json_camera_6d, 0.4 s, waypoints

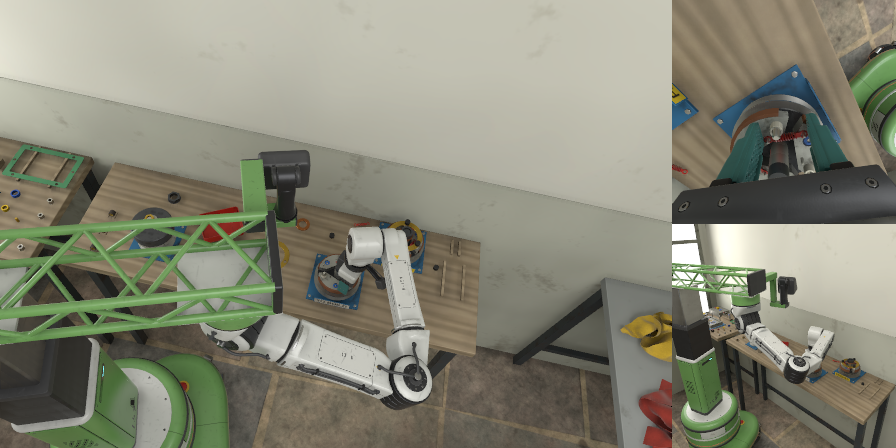R 35 158 1379, -14 51 85, -54 68 -50, 50. Base. Camera 1313, 10 -53 -84
{"arm": {"position": [0.035, 0.158, 1.379], "rotation": [0.828, 0.532, -0.176, -0.542, 0.679, -0.495], "gripper": 0.050}, "base": [0.000, 0.000, 0.000]}

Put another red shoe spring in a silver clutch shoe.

{"arm": {"position": [0.035, 0.159, 1.379], "rotation": [0.828, 0.532, -0.178, -0.542, 0.679, -0.495], "gripper": 0.065}, "base": [0.000, 0.000, 0.000]}
